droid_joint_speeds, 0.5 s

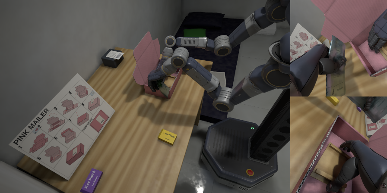R joints -3 45 -16 51 46 -81 -70, 567 -10 799, 1 1 -100, 11 99 1, 96, tips 15 -19 119, 21 113 120, 4 113 122, -12 114 118, -28 111 98. L joints -20 32 15 99 -16 -91 -5, 550 167 923, 2 14 -99, -100 2 -2, 0, tips 38 -57 117, 19 -50 125, 5 -39 121, -12 -47 121, -28 -49 110. Torso joints 566. Base. Camera 272 753 1613, 34 -56 -76, -91 -38 -14

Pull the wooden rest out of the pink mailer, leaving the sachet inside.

[0.00, 0.00, 0.00, -0.01, 0.00, 0.01, -0.01, 0.00, 0.000, 0.000, 0.000, 0.000, 0.000, 0.000, 0.000, 0.000, 0.000, 0.000, 0.000, 0.000, 0.000, 0.000, 0.000, 0.00, 0.00, 0.00, 0.00, 0.00, 0.00, 0.00, 1.00, 0.000, 0.000, 0.000, 0.000, 0.000, 0.000, 0.000, 0.000, 0.000, 0.000, 0.000, 0.000, 0.000, 0.000, 0.000, 0.000, 0.000, 0.000, 0.000]
